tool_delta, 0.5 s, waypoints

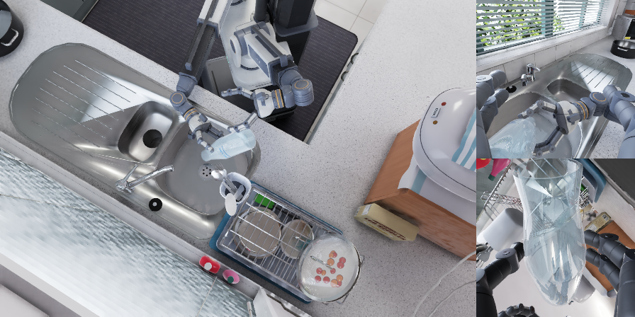R -73 1265 333, 64 -6 -77, 56 72 41, 62, tips 0 -41 145, 12 36 147, -12 40 147. L -25 1071 402, -96 21 -18, -18 0 98, 109, tips 0 64 146, 12 -62 147, -12 -62 147. Camera 1545, 0 98 22, 100 0 0

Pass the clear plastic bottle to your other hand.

R495495496494498485486t500523495i500480496m500482497 L500500500500500500501t500500500i500500499m500500499
